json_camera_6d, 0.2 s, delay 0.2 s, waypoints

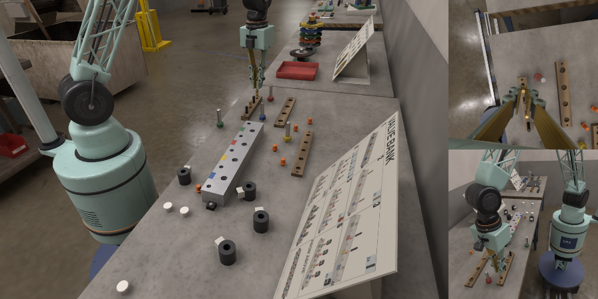R 149 -299 1221, 7 81 59, 78 32 -54, 11. Base. Camera 582, -7 -81 -59
{"arm": {"position": [0.149, -0.299, 1.221], "rotation": [0.623, -0.497, 0.604, 0.779, 0.321, -0.539], "gripper": 0.011}, "base": [0.000, 0.000, 0.000]}

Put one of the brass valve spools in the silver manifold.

{"arm": {"position": [0.141, -0.316, 1.170], "rotation": [0.616, -0.497, 0.611, 0.784, 0.320, -0.531], "gripper": 0.000}, "base": [0.000, 0.000, 0.000]}
